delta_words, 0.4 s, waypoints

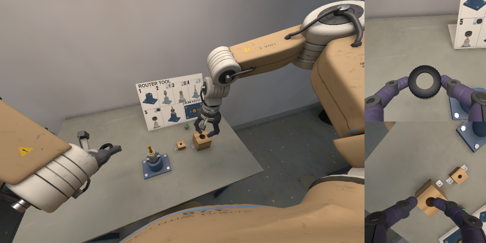R 102 445 327, 0 100 0, -88 0 48, 23, tips 0 -20 146, 0 20 147. L -288 416 227, -23 71 67, 95 1 32, 42, tips 0 29 145, 0 -30 146. Base. Head -17 48. Camera 645, 0 75 67, 100 0 0

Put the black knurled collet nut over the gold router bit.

R right 0 close 1i500500500 L right 146 up 14 away 27 cw 29 tipright 1 close 15t500468487i500548474 B500500500
